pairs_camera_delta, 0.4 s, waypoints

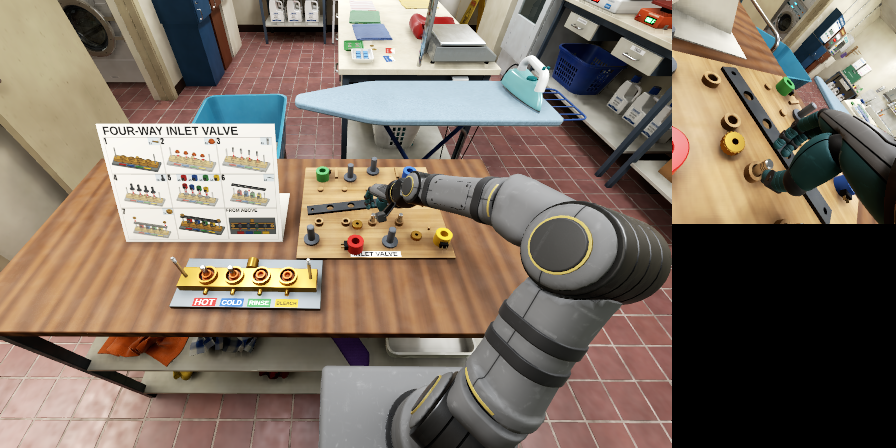R 103 -36 768, -5 58 82, -43 -75 50, 27, tips 13 19 104, 20 59 105, 6 58 105. Base. Camera 1480, 0 -65 -76

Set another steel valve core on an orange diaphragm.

position x=-1 y=+13 z=+13 rotation rx=+0.0 ry=+0.4 rz=-0.3 grip=-3 thumb thumb_x=+0 thumb_y=+2 thumb_z=+0 index index_x=+0 index_y=-3 index_z=+0 middle middle_x=+0 middle_y=-2 middle_z=+0 | base forward=+0 left=+0 turn_left=+0.0
